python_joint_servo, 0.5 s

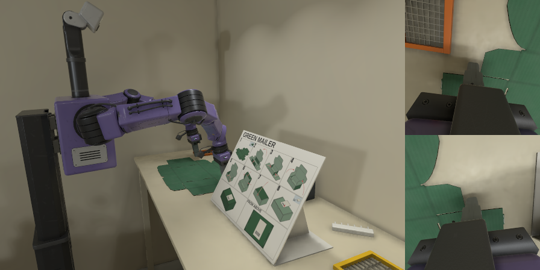R joints 103 24 55 83 -65 -68 83, 589 -133 34, 18 -3 -98, -14 -99 0, 0. L joints 101 34 52 68 -54 -65 37, 646 280 33, 17 -2 -98, -14 -99 0, 0. Torso joints 824. Base. Camera -21 -1144 476, 44 88 -21, 89 -45 -4
right.servo_j([1.793, 0.426, 0.961, 1.448, -1.130, -1.190, 1.442])
right.gripper.move(0.000)
left.servo_j([1.765, 0.601, 0.900, 1.185, -0.938, -1.129, 0.641])
left.gripper.move(0.000)
torso.move(0.824)
base.move(0.000, 0.000, 0.000)

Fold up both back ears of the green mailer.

right.servo_j([1.759, 0.380, 0.943, 1.414, -1.152, -1.150, 1.461])
left.servo_j([1.739, 0.574, 0.881, 1.188, -0.961, -1.077, 0.657])
